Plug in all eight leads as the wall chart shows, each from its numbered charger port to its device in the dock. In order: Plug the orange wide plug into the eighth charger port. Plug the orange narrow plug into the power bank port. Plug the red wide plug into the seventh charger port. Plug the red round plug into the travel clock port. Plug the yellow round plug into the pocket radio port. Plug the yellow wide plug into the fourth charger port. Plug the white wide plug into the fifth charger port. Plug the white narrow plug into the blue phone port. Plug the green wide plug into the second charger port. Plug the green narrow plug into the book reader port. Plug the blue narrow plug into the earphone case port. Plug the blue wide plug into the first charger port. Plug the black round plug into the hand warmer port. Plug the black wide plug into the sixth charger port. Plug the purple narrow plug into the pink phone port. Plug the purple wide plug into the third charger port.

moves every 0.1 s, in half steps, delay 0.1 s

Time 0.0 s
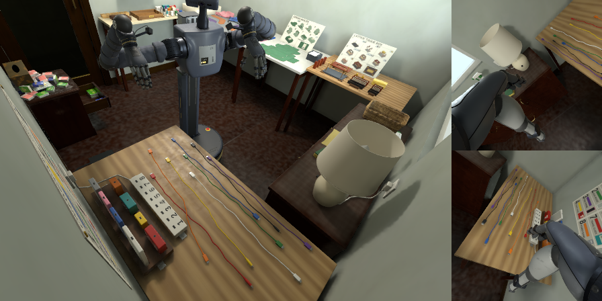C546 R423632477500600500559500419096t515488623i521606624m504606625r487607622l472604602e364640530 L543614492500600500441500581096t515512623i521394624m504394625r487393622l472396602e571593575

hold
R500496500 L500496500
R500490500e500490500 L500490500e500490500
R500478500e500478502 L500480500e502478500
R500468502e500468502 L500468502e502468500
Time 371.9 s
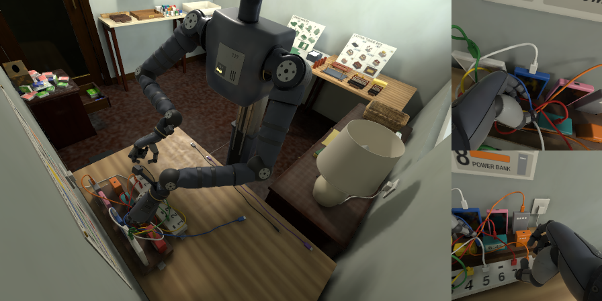C546 R436677392495587451403484482015t518525606i517568608m506544574r490540566l479539560e422632489 L435688345446578531528481594015t515475624i515432625m506457574r490460566l478460559e548646371

hold
Ll501501500
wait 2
L512486497t500497499i500503499
L522472495t501493499i501507499m500500498r500500499l500499499
L524468492494506498500t500498500i500502500m500500499r499500500l500499500
L518470497490514495500t500495499i500504499m500500499r500500499l500500499
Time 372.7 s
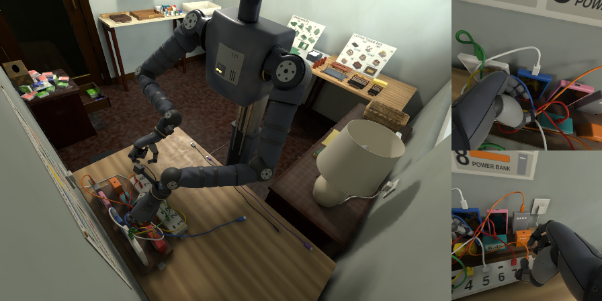C546 R436677392495587451403484482015t518525606i517568608m506544574r490540566l479539560e422632489 L437685345446578531528482594011t515472624i515435625m506457574r490460566l479461559e550646370

L514470497483522491500t500501500i499500500m500500501r500500501l500500501
L512468497479526489500i500498501
L512466497477528489500t500502501l500500501
L514466499477528489500
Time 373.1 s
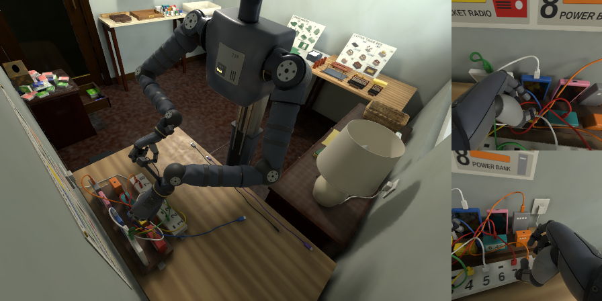C546 R436677392495587451403484482015t518525606i517568608m506544574r490540566l479539560e422632489 L441679344455585529540490591009t515471624i515436625m506457574r490460566l479461559e553643364

L514466499477528489500
L514466497477528489500i499500500e508470463
L512466497477526489500e508468463
L512468499479526489500
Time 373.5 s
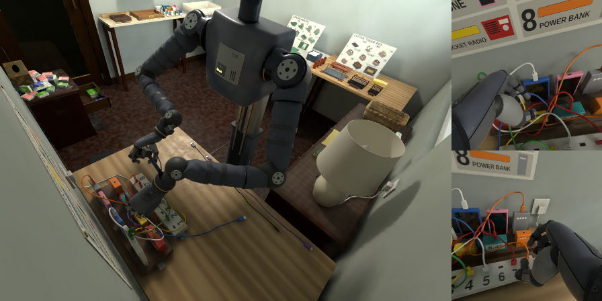C546 R436677392495587451403484482015t518525606i517568608m506544574r490540566l479539560e422632489 L445672343467592522558501582011t515472624i515435626m506457574r490460566l479461560e555637357

L510476499483520491500
L508484499490514495500
L504492500494508496500
hold
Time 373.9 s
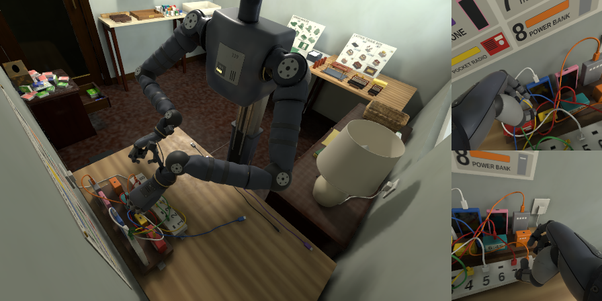C546 R436677392495587451403484482015t518525606i517568608m506544574r490540566l479539560e422632489 L447667343476596514569507572011t515472624i515435626m506457574r490460566l479461560e557633352

hold
L490506497490504505500t500499500i500502500
L481512491478508507500t500495499i501507499r500500499l500500499
L477518487470510508500t500498500i500502500l501500500
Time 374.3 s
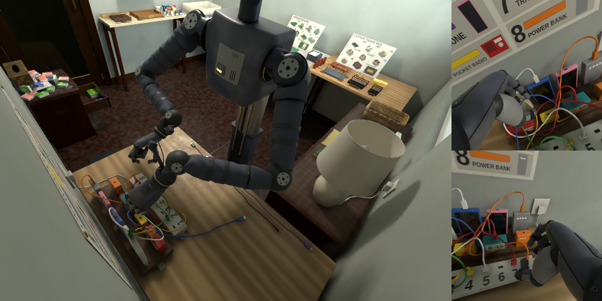C546 R436677392495587451403484482015t518525606i517568608m506544574r490540566l479539560e422632489 L446667342476597511571510570010t515471624i515435626m506457574r490460566l479461560e556633352

L477520485467510510500
L479522489471510510500
L483520491476508508500
L486520493484506505500
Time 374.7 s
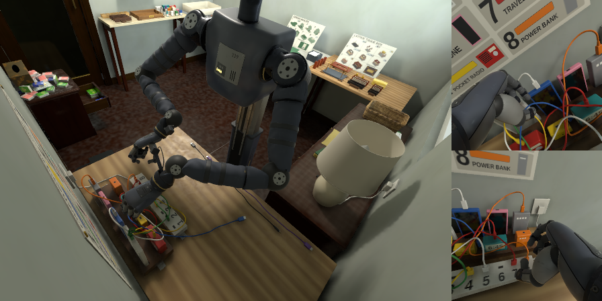C546 R436677392495587451403484482015t518525606i517568608m506544574r490540566l479539560e422632489 L442671338471595492575528560007t515469624i515437626m506457574r490460566l479461559e555635355

L488526493
L490528495
L490528497
L494518498
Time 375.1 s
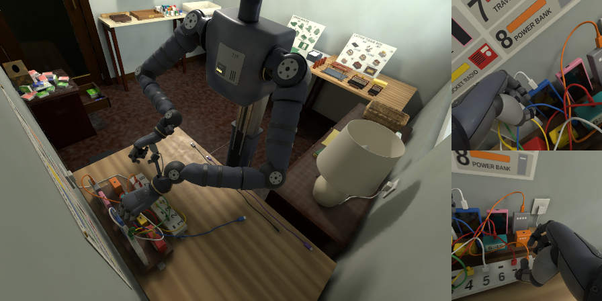C546 R436677392495587451403484482015t518525606i517568608m506544574r490540566l479539560e422632489 L439676337468594486576534556007t515469624i515437626m506457574r490460566l479461559e554637357

hold
hold
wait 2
Lt500495500i501506500
hold
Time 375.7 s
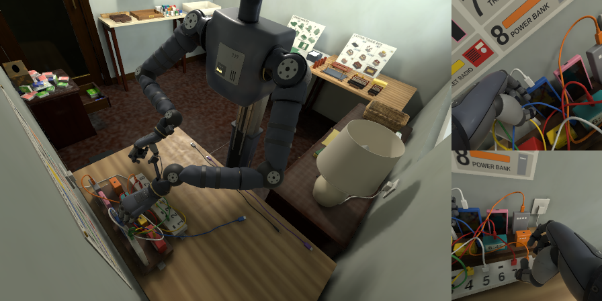C546 R436677392495587451403484482015t518525606i517568608m506544574r490540566l479539560e422632489 L438679336468594486576534556007t515469624i515437626m506457574r490460566l479461559e553638358

L500500498t500495500i501507500
Lt500495500i501507500
L500500500t500495500i501506499
Lt500495500i501507499
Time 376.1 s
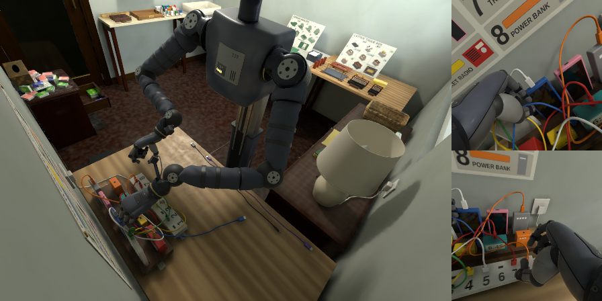C546 R436677392495587451403484482015t518525606i517568608m506544574r490540566l479539560e422632489 L438679336468594486576534556000t515463625i516445626m506457574r490460566l479461559e553638358

Lt500494499i501506498
Lt500493499
Lt500495498i501505498
Lt500491497i501510497m500500499r500500499l500500499
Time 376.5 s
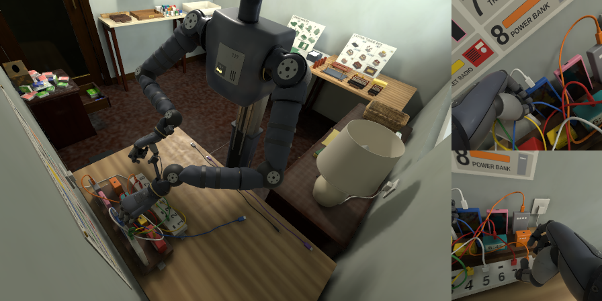C546 R436677392495587451403484482015t518525606i517568608m506544574r490540566l479539560e422632489 L438679336468594486576534556000t515461625i517445626m506457574r490460566l479461559e553638358

Lt501487495i502515495m500500497r500500497l500500497
Lt501486495
Li502514495m500500497r500500497l501500497
Lm500500497r500500497
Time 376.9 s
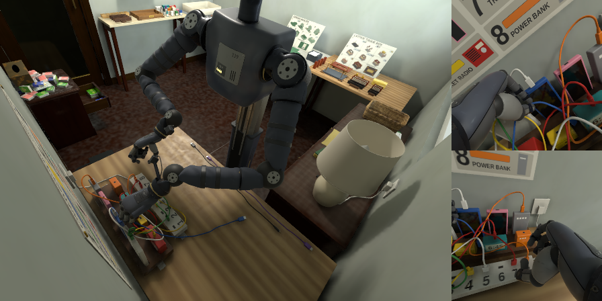C546 R436677392495587451403484482015t518525606i517568608m506544574r490540566l479539560e422632489 L438679336468594486576534556000t515461625i517446626m506457572r490460563l479461557e553638358

Lm500500497r500500497l500500498
Lm500500497r500500497l500500498
Lm500500497r500500497l500500498
Lm500500497l500499498
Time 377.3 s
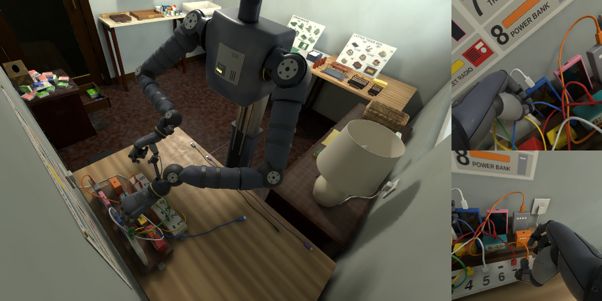C546 R436677392495587451403484482015t518525606i517568608m506544574r490540566l479539560e422632489 L438679336468594486576534556000t515462625i516446626m506456568r491460560l479461554e553638358

Lm500500497r499499498l500499498
L502494498
L504482494m500499498r500499499l500499499
L505472490r500498499
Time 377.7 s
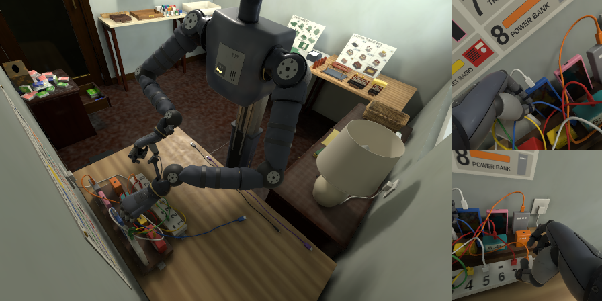C546 R436677392495587451403484482015t518525606i517568608m506544574r490540566l479539560e422632489 L438678336468594486576534556000t515462625i516446626m506456564r490460557l479460552e553638358

L507468490m500499499l500499499
L507470491
L508468493r500499499e507484482
L508462495e507482482
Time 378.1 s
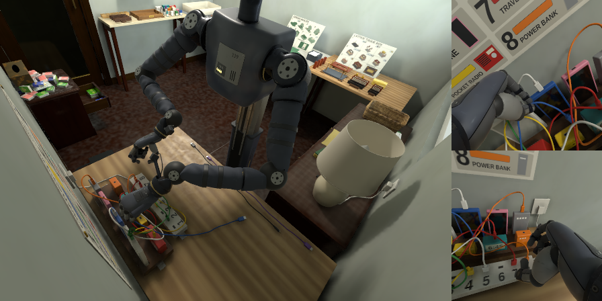C546 R436677392495587451403484482015t518525606i517568608m506544574r490540566l479539560e422632489 L439672334468594486576534556000t515462625i516446626m506455563r490458556l478458551e554635355

L510454497e507482482
L510448499e507482482
L510444501
L510446501
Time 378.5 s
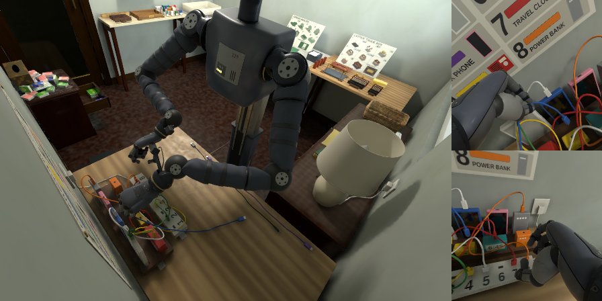C546 R436677392495587451403484482015t518525606i517568608m506544574r490540566l479539560e422633489 L441663334468594486576534556000t515462625i516446626m506455563r490457556l478458551e556632351

L510450501
L506464500
L502482500
hold
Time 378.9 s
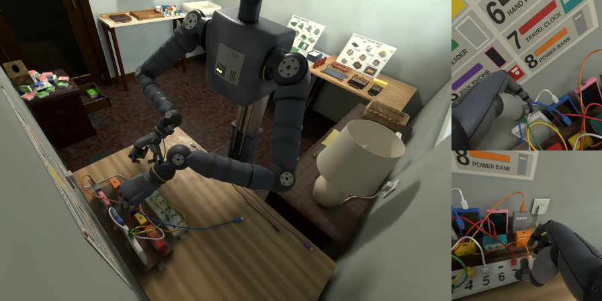C546 R436677392495587451403484482015t518525606i517568608m506544574r490540566l479539560e422633489 L443653334468594486576534556000t515462625i516446626m506455563r490457556l478458551e557628348

hold
hold
hold
hold
